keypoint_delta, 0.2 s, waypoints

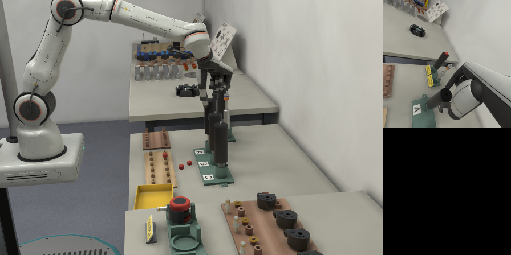R 58 481 1571, -1 100 0, 55 1 83, 24, tips 22 35 176, 22 98 178, 9 64 89, -15 60 79, -31 59 72. Base. Camera 701, -1 35 94, 100 3 0

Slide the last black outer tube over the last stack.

R500499499508501513491501488t502524494i503477494m500500500r500500500l501500500
